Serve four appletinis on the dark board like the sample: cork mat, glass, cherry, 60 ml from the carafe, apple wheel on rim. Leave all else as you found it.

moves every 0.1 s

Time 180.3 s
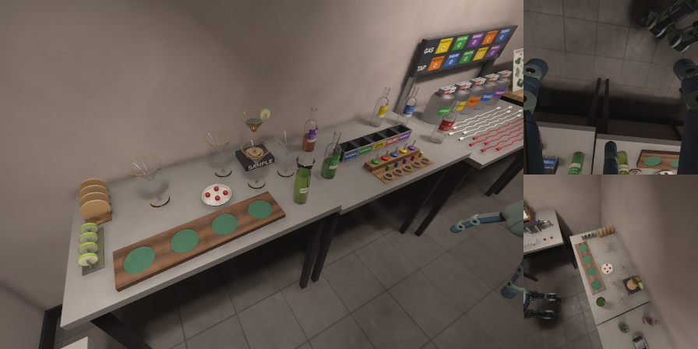C542 R625614317500600500400500491142t500418647i571541647m429541647e569515263

hold
R500496501
R500489501e500489500
R500482501501500500500e502479500
R500481503e503474500
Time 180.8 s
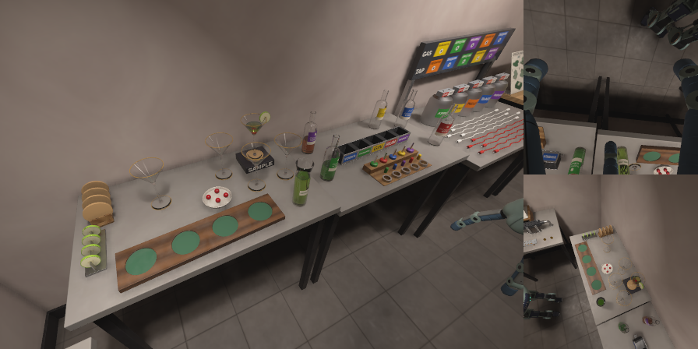C542 R625613318500600501400500491142t500418647i571541647m429541647e569516263

R500488501499500500500e504481501
R500497498
R500501496
hold
hold
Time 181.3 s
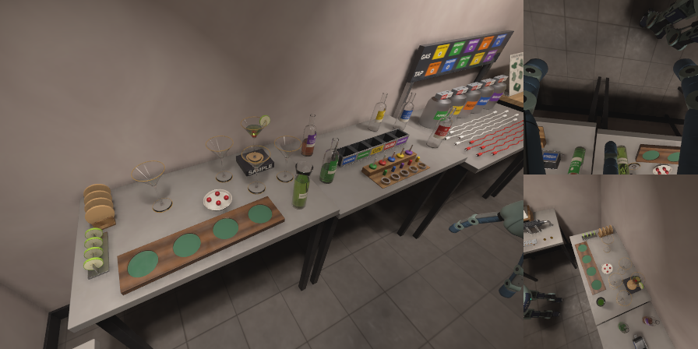C542 R625615318500600500400500491142t500418647i571541647m429541647e570515264

hold
hold
B503502502
B507506504
B512510507
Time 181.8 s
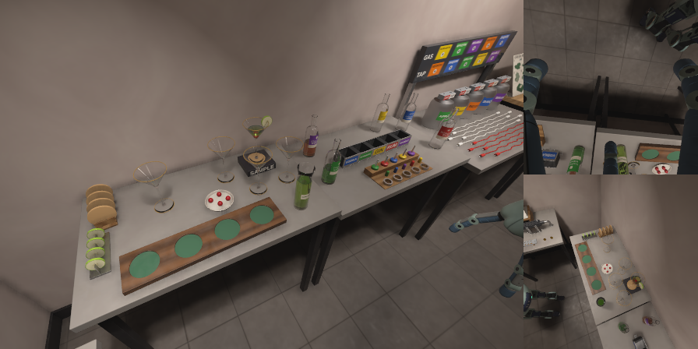C542 R625615318500600501400500491142t500418647i571541647m429541647e570515263

B516515510
B521519514
B525522516
B530526519
B533529521
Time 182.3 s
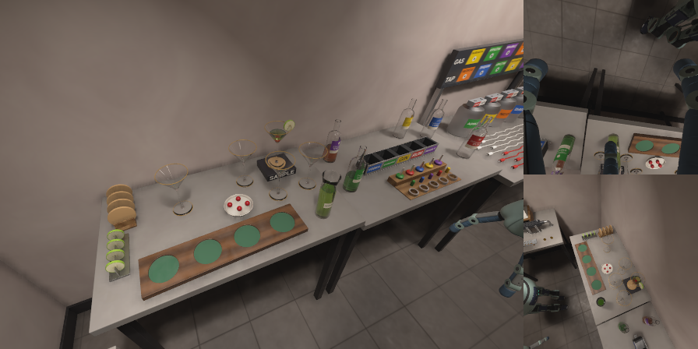C542 R625615318500600501400500491142t500418647i571541647m429541647e571515262

B536532523
B538534524
B540536526
B541538527
B543539528
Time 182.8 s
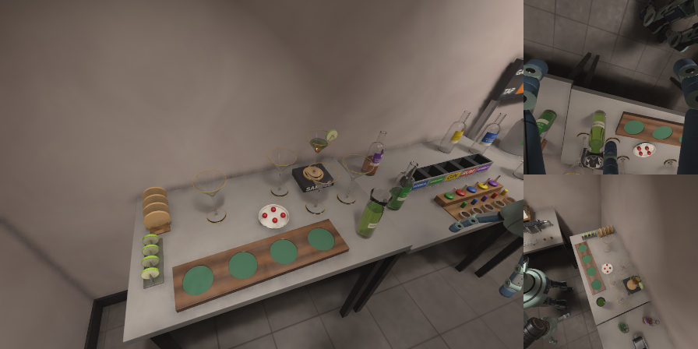C542 R625615318500600500400500491142t500418647i571541647m429541647e572515261

B543539528
B543539528
B542539527
B542538527
B541536526
